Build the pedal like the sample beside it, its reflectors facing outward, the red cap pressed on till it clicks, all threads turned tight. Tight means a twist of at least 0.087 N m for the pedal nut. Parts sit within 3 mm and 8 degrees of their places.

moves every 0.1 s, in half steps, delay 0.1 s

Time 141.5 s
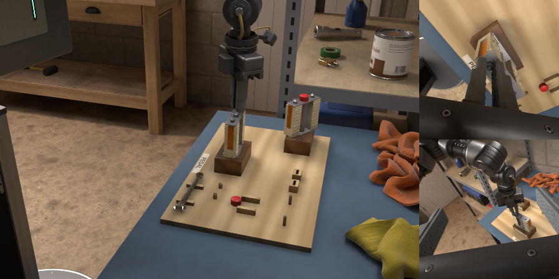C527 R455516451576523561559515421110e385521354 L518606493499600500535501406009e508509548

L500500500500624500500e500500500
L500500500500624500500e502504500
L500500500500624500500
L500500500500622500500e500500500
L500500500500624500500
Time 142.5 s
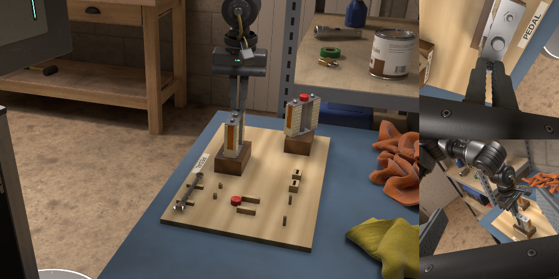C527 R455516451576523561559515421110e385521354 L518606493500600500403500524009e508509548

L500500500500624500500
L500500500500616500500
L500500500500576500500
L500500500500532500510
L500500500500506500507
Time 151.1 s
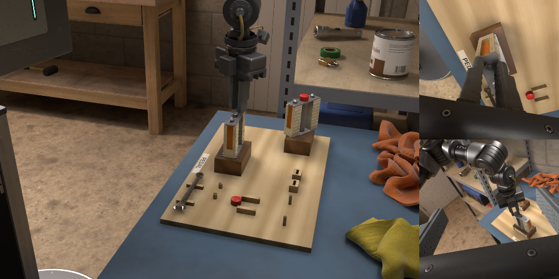C527 R455516451576523561559515421110e385521354 L518607493500600500571500430016e510516550

L500498500500378500500e502506502
L500500502500378500500e500498500
L500500500500376500500
L498500500500376502500e502508502
L498500500500382502484
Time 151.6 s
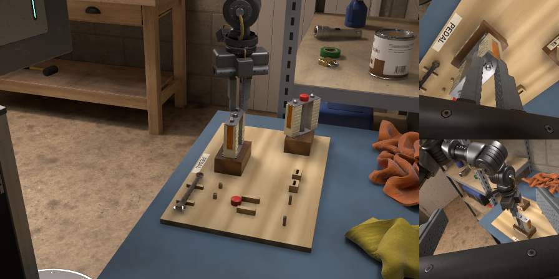C527 R455516451576523561559515421110e385520354 L518607493500600500595500530016e510516550

L500500500500424500500
hold
L500500500500496500500
hold
hold
L500500500500508500500
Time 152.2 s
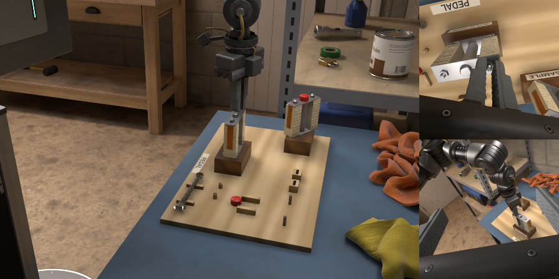C527 R455516451576523561559515421110e385520354 L518607493500600500565500576009e511518551

L500500500500550500500
L500500500500594500500e496484496
L500500500500620500500
L500500500500624500500e493478492
L500500500500626500500
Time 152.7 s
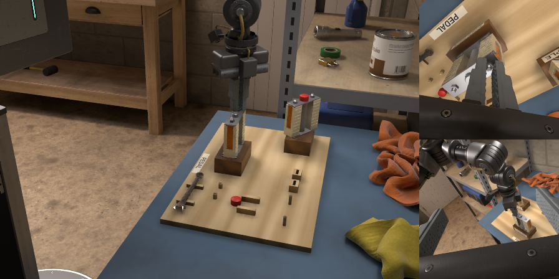C527 R455516451576523561559515421110e385521354 L518607493500600500595500531009e510516550

L500500500500628500500
L500500500500626500500e493480492
L500502500500626500500
L498504500500626500500
L498504500500628500500
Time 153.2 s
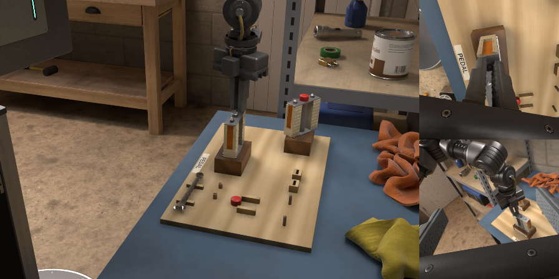C527 R455516451576523561559515421110e385520354 L518607493500600500570500429009e508511548

L500506500500626500500e498496496
L500508500500624500500
L500508502500616500500e504512502
L500510502500608500500e504512502
L500510502500584500500
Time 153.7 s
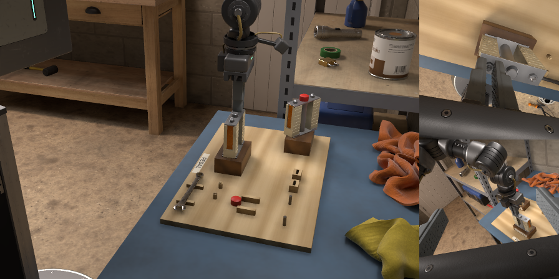C527 R455516451576523561559514421110e385521354 L518607493501600500469500405009e508509547

L500510502502562500500
L500510502502552500500e504512500
L500510502502550502500e506518504
L500510502500550502500
L500510502500548500500
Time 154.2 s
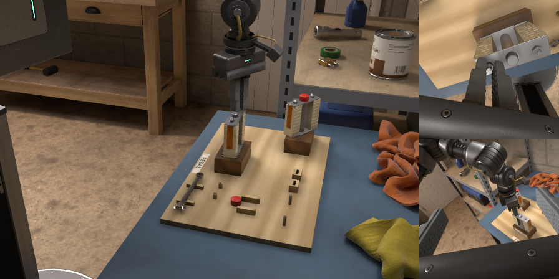C527 R455516451576523561559514421110e385521354 L518607493501600500421501439009e508510548

L500510502500548500500
L500510502500548500500
L500510502502548500500
L500510502502548500500
L500510502500550500500e506516506
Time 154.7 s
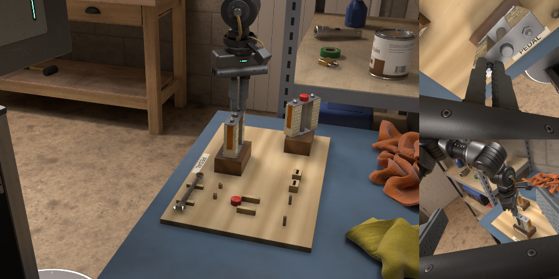C527 R455516451576523561559514421110e385521354 L518607493501600500403501478009e508509548

L500510502500548500500
L500510502500548502500
L500510502502548502500
L500510502502548500500
L500510502500548500500
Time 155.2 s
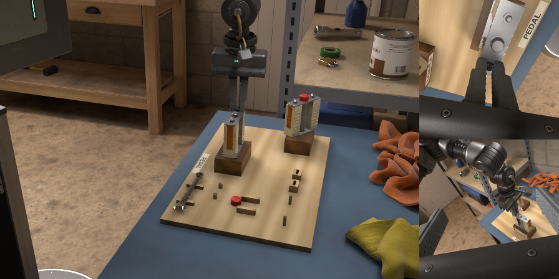C527 R455516451576523561559514421110e385521354 L518607493501600500402501520009e508510548

L500510502500538500500
L500510502500526500500
L502500500500496500500
hold
hold
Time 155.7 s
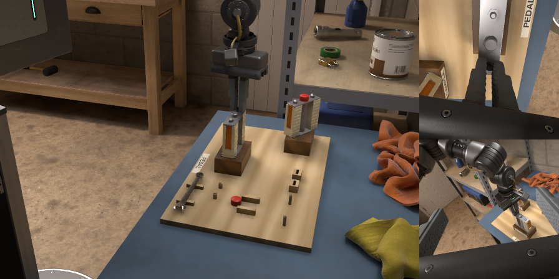C527 R455516451576523561559514421110e385521354 L518607493501600500410501544009e508509548

hold
hold
hold
L500500500500500500510
L500500500500500500508
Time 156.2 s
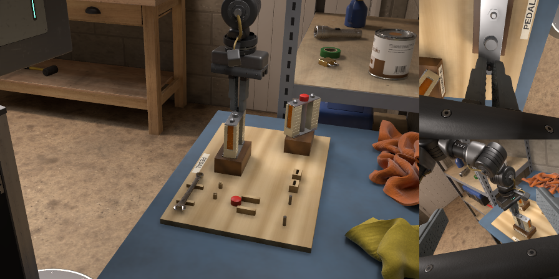C527 R455516451576523561559515421110e385520354 L518607493501600500409501541009e508509548

hold
hold
hold
hold
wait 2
L500490496
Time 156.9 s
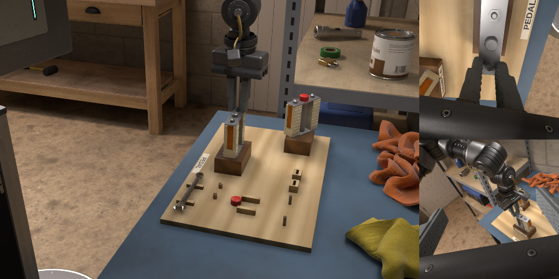C527 R455516451576523561559515421110e385521354 L518607493501600500409501541017e508509548

L499478486498498500500
L497470462496496502500
L496470438494494502500
L494480410492492503500
L495498392490488505515
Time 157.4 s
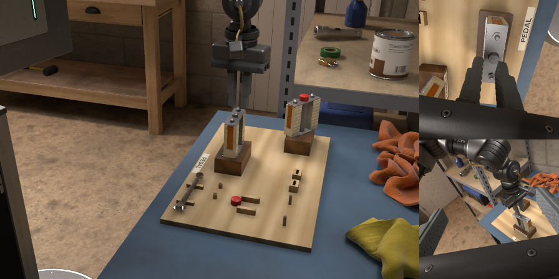C527 R455516451576523561559514421110e385521354 L517601484499600497407501538017e507507544

L494526384488488505500
L494550384488488505500
L494580390488488503500
L495598398488490503500
L497600422490492503500
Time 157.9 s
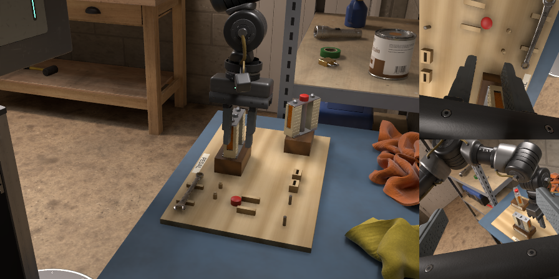C527 R455516451576523561559515420110e385520354 L516615453496599486404500527032e504522518

L498586446492494501500
L500558474
L499532492
hold
hold
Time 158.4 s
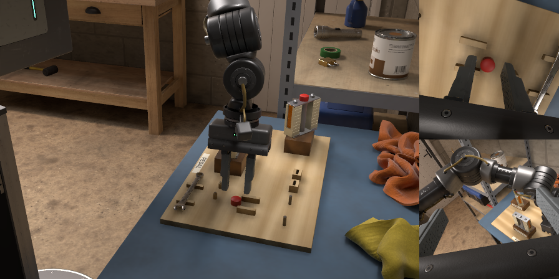C527 R455516451576523561559515421110e385520354 L515628445496598483403500525032e503533512

L500500502
hold
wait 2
L500504502494504502500
L500512502490506503500
L502524502488506505500
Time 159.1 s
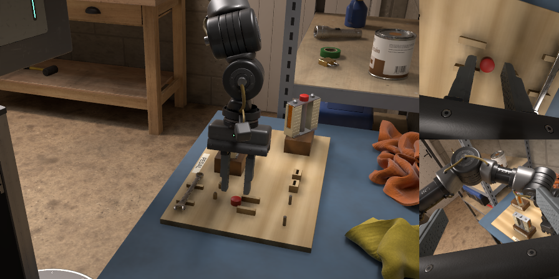C527 R455516451576523561559515421110e385521354 L515629446495598482403500526032e504533513

L500532502490504505500
L500530500494504502500
L500520500
hold
hold
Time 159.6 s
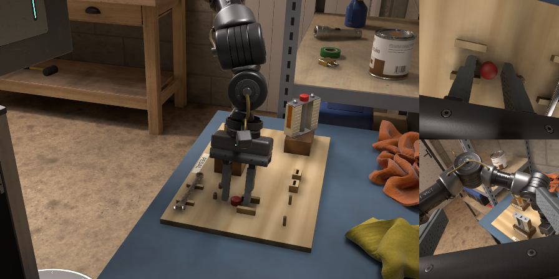C527 R456516451576523561559515421110e385521354 L515635446492597476404500529032e505539517

hold
L500500500500500500478
L500500500
hold
hold
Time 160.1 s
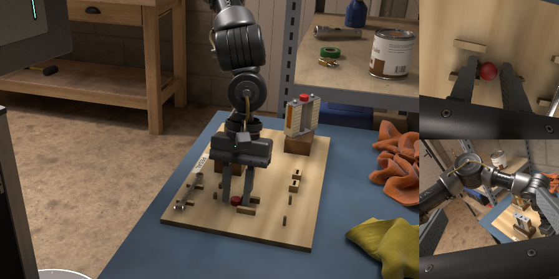C527 R455516451576523561559515421110e385521354 L515635446492597476404500529021e505539516

hold
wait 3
L500494500
L500484500
L500462502
L500438506e503450514
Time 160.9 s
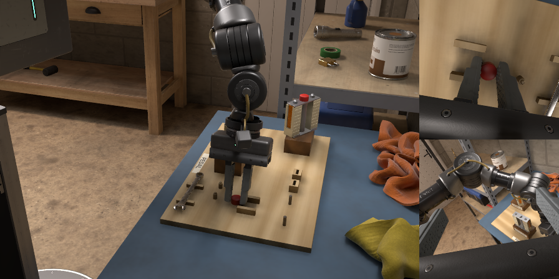C527 R455516451576523561559515421110e385521354 L515634446492597476404500529020e506538517

L499416520500498500500
L499402540
L499400570500496500500
L501400596
L500414616500496502500
